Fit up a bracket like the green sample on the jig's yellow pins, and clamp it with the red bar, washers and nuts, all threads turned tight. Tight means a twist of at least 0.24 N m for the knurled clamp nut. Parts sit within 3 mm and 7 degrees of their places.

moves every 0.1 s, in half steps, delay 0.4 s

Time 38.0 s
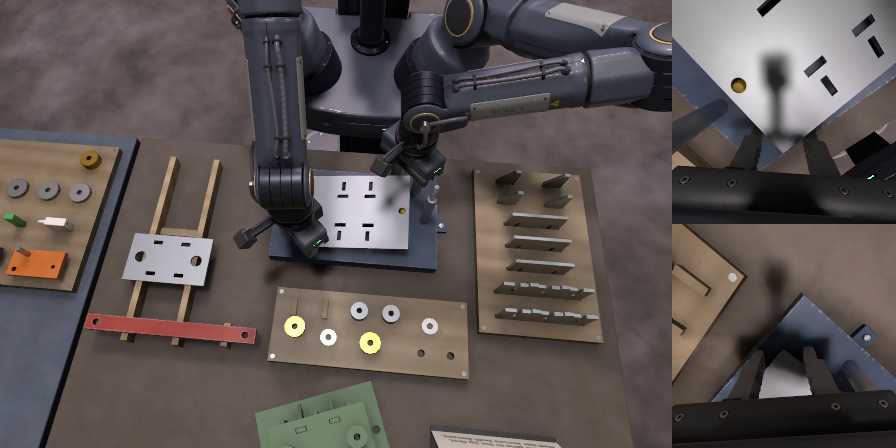C567 R483698324503600502436500577042e480584379 L532696353500600496436503577042e607616352

R520482483502466492500 L471480518490464499500
R527492488502466492500 L460496514490462499500
R533496490503466490500 L455502515490462499500e425484471
R534498492501466490500 L453504514490464499500e423492471
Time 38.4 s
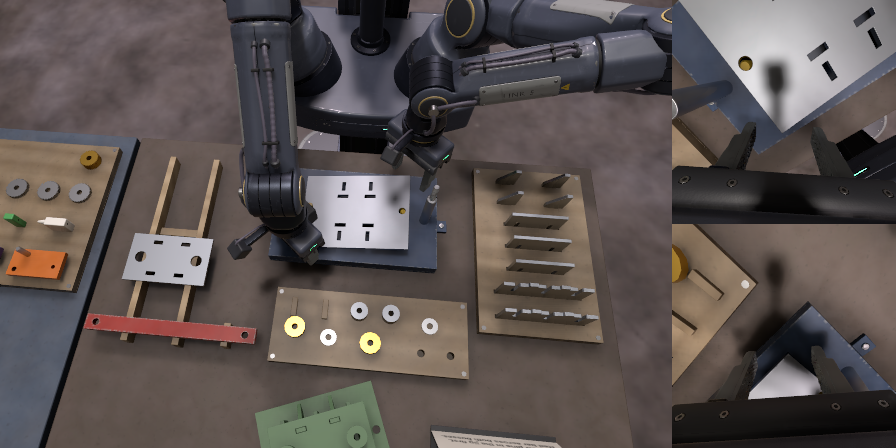C567 R482695321507600504430502571060e476584377 L534691356499600493429505571060e609611356

R535498490501466492500 L454506512490464499500
R534500492501466492500 L455508510490464499500
R536500493502466492500 L453512508492466499500
R537506497502468492500 L453518503494474500500
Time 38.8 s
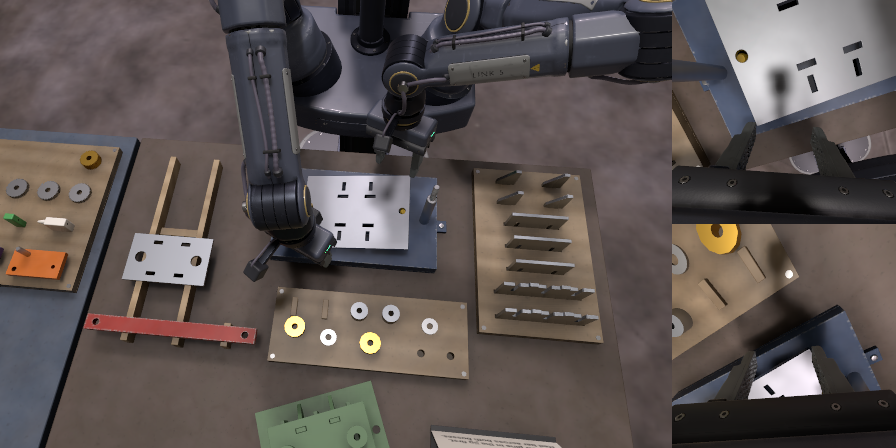C567 R488693317511599509414505551060e473586374 L527689359504599486413510548060e596605353

R539510502501472492500 L453522502496482499500
R535512507500478494500 L460520500496486499500e445520482
R527510509501484496500 L469516498496490501500
R515506505501490498500 L484508499497494501500
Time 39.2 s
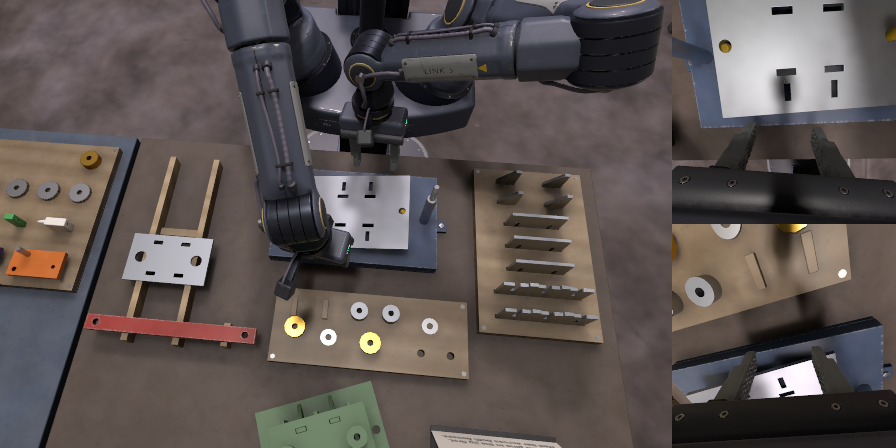C567 R495693315515598513405511528060e473590370 L517691361509598481404514523060e579603349

L496502501
R501498503
hold
R501500503
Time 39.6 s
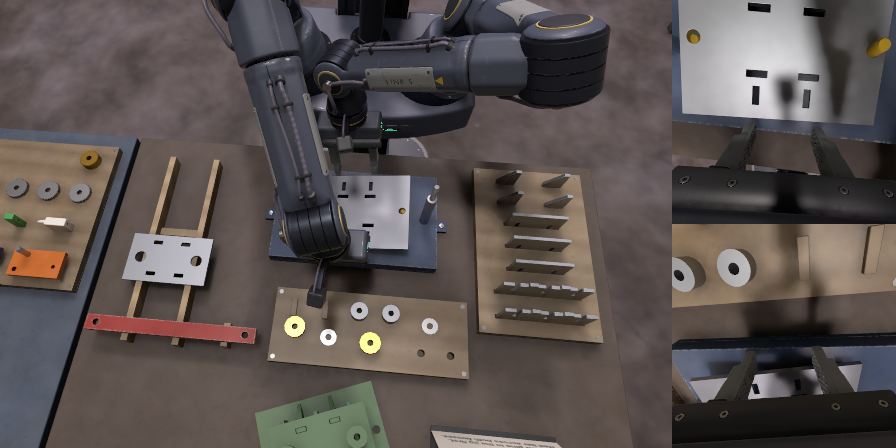C567 R502696316516597517402515511060e475593367 L508696361512597479402515511060e566607345

R502500507 L501500498501500498500
R503502511501500498500 L504500495
R502500513 L503500490
R501500515 L501500490
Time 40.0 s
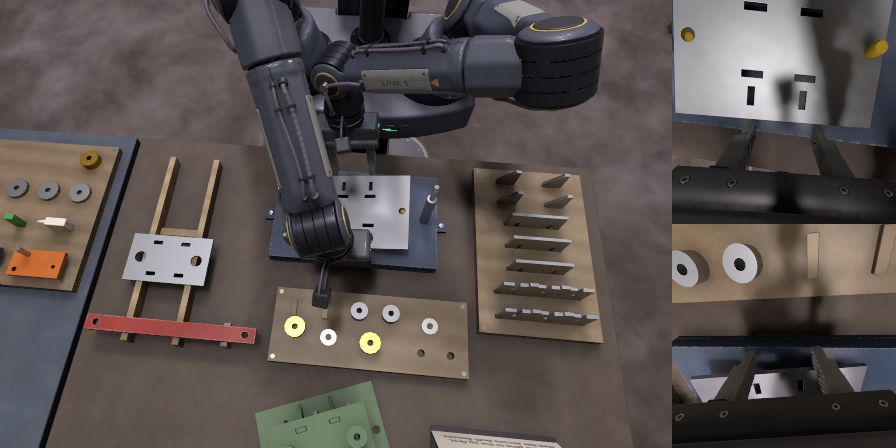C567 R503696316516597517402515510060e475593367 L508696361512597479402514510060e566607345

R501498515 L499500489
R502500520 L499500485
hold
hold
